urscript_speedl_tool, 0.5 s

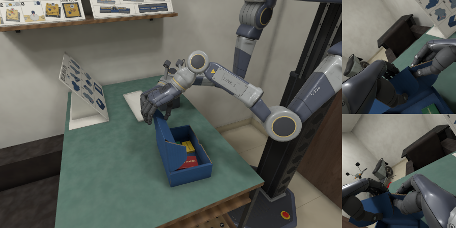R -83 405 606, 16 27 -95, -99 1 -17, 0, tips 15 38 124, 21 50 124, 5 49 125, -13 49 121, -27 50 109. L -58 399 556, -13 99 -4, 96 13 24, 47, tips 15 -17 124, 21 -78 126, 4 -78 125, -13 -79 121, -28 -81 109. Base. Camera 1387, -1 57 82, 100 2 0

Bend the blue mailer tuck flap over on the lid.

speedl(in_tool([0.000, 0.000, 0.000, 0.00, 0.00, 0.00]), a=5) # right
rq_move(219) # right
set_thumb([-0.005, -0.060, 0.017]) # right
set_index([0.001, 0.042, 0.010]) # right
set_middle([0.000, 0.040, 0.007]) # right
set_ring([-0.002, 0.024, 0.001]) # right
set_little([-0.002, 0.025, 0.000]) # right
speedl(in_tool([-0.011, 0.055, -0.151, -0.06, 0.00, 0.07]), a=5) # left
rq_move(137) # left
set_thumb([0.001, 0.006, 0.001]) # left
set_index([0.000, 0.000, 0.000]) # left
set_middle([0.000, 0.000, 0.000]) # left
set_ring([0.000, 0.000, 0.000]) # left
set_little([0.000, 0.000, 0.000]) # left
set_base([0.000, 0.000, 0.000])
